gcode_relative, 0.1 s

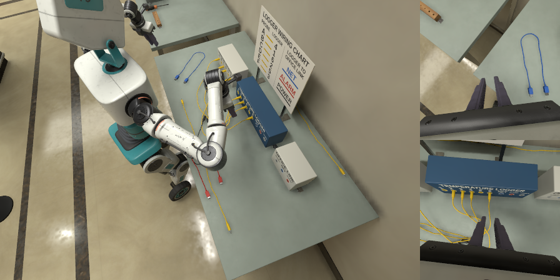R 393 -357 162, 28 -14 -95, -43 -90 0, 24. L 390 358 161, 28 13 -95, 43 -90 0, 24. Base. Camera -23 -772 973, 26 40 -88, 77 -64 -7

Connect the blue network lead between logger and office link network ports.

T1 G91 G1 X-0.4 Y-0.2 Z-0.6
M100 (base) 0.0 0.0 3.0
